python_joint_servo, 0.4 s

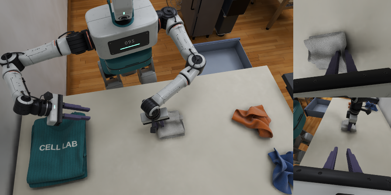R joints 131 92 -119 108 -43 78 -63, 384 -294 993, 14 75 -64, 98 -18 0, 32. L joints 87 6 -91 74 -99 99 58, 495 32 821, 3 20 -98, -18 -96 -21, 20. Torso joints 277. Base. Camera 830 -144 1871, -44 14 -89, 34 94 -2
right.servo_j([2.285, 1.608, -2.078, 1.882, -0.757, 1.362, -1.107])
right.gripper.move(0.032)
left.servo_j([1.514, 0.099, -1.580, 1.299, -1.727, 1.720, 1.012])
left.gripper.move(0.020)
torso.move(0.277)
base.move(0.000, 0.000, 0.000)

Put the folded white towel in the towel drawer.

right.servo_j([2.284, 1.605, -2.079, 1.880, -0.756, 1.362, -1.106])
left.servo_j([1.510, 0.105, -1.583, 1.294, -1.726, 1.720, 1.000])
left.gripper.move(0.009)
